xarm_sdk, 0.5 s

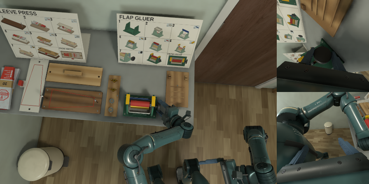R 214 -13 265, 0 84 -55, 100 0 1, 100. L 556 82 50, 71 39 -59, -69 20 -70, 54. Base. Camera 402 232 1122, 23 -5 -97, -17 -99 1
right.set_servo_cartesian([214.4, -13.0, 265.4, 179.3, -56.8, 90.7])
right.set_gripper_position(771)
left.set_servo_cartesian([556.3, 81.7, 49.7, -129.9, 23.9, -80.1])
left.set_gripper_position(420)
base.move(0.0, 0.0, 0.0)

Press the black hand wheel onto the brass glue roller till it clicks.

right.set_servo_cartesian([214.9, -10.8, 265.3, 179.4, -56.7, 90.6])
left.set_servo_cartesian([560.3, 94.9, 49.1, -129.8, 24.1, -79.8])
left.set_gripper_position(342)
base.move(0.0, 0.2, 0.0)
